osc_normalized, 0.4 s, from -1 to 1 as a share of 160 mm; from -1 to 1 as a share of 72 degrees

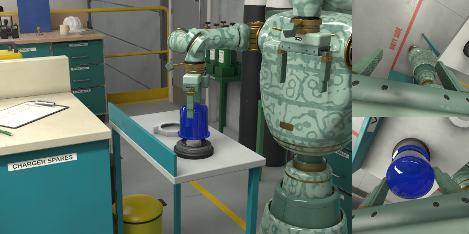R 510 -79 1023, 0 0 -100, -79 -61 0, 89. L 500 310 1182, 0 0 -100, 0 -100 0, 110. Base. Camera 1392 985 1435, -58 -76 -30, -80 61 0

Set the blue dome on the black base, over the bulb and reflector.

[0.000, 0.001, -0.062, 0.000, 0.000, 0.000, -0.58, 0.000, 0.000, 0.000, 0.000, 0.000, 0.000, -1.00, 0.000, 0.000, 0.000]
